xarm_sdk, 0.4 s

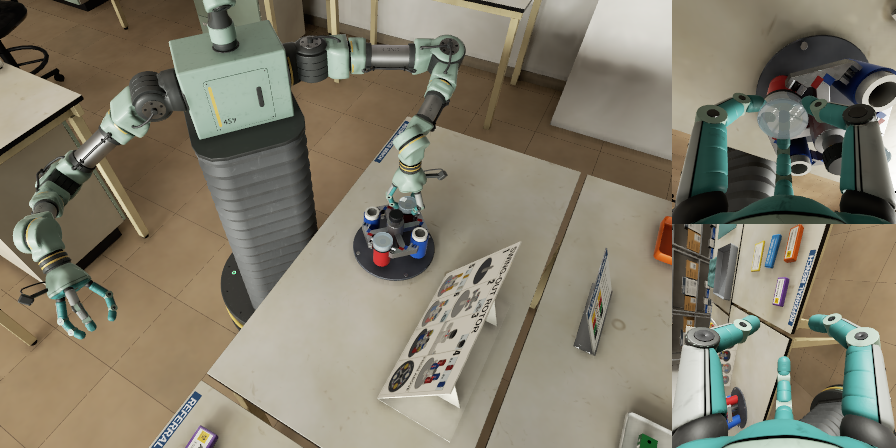R 505 -469 231, 78 25 -58, -55 -18 -82, 63, tips 0 -39 147, 35 20 147, -35 20 147. L 353 389 122, 3 3 -100, 99 16 4, 47, tips 0 30 145, 28 -17 145, -28 -17 145. Base. Camera 1154 -73 1159, -61 18 -78, 33 94 -4
right.set_servo_cartesian([504.5, -469.4, 230.7, -125.1, 0.0, -72.1])
right.set_gripper_position(379)
right.move_thumb(0.0, -39.1, 146.7)
right.move_index(34.8, 19.5, 146.6)
right.move_middle(-34.6, 19.9, 146.7)
left.set_servo_cartesian([353.5, 388.8, 121.8, 177.8, -1.4, 99.3])
left.set_gripper_position(283)
left.move_thumb(0.0, 30.2, 144.9)
left.move_index(27.6, -16.9, 145.3)
left.move_middle(-27.8, -16.8, 145.4)
base.move(0.0, 0.0, 0.0)

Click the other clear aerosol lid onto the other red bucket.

right.set_servo_cartesian([504.4, -469.4, 230.7, -125.1, 0.0, -72.1])
right.set_gripper_position(380)
right.move_thumb(0.0, -38.9, 146.4)
right.move_index(34.7, 19.3, 146.5)
right.move_middle(-34.4, 19.7, 146.7)
left.set_servo_cartesian([353.1, 388.4, 120.1, 179.7, -0.1, 99.2])
left.set_gripper_position(197)
left.move_thumb(0.0, -1.6, 128.1)
left.move_index(-13.1, 7.1, 116.9)
left.move_middle(13.0, 7.4, 116.9)
